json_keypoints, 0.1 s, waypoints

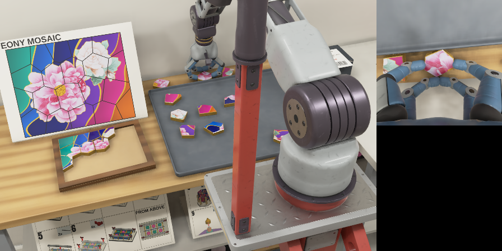R 940 41 9, 16 -1 -99, 7 100 0, 47, tips 19 -32 132, 18 32 133, -18 6 130, -18 -6 130. Base. Camera -400 414 903, 76 -17 -63, -25 -97 -4
{"arm": {"points": [921.1, 42.8, 127.5, 938.0, 7.4, 9.1, 942.9, 74.7, 9.0], "thumb": [18.6, -31.8, 132.4], "index": [18.4, 31.7, 132.9], "middle": [-18.4, 5.7, 130.3], "ring": [-18.4, -5.8, 130.1]}, "base": [0.0, 0.0, 0.000]}

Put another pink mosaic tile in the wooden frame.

{"arm": {"points": [923.5, 46.6, 127.6, 937.9, 17.0, 9.3, 947.3, 68.7, 9.2], "thumb": [18.6, -28.1, 131.5], "index": [18.4, 23.5, 130.8], "middle": [-18.4, -2.6, 125.3], "ring": [-18.4, 2.5, 125.1]}, "base": [0.0, -0.1, 0.000]}
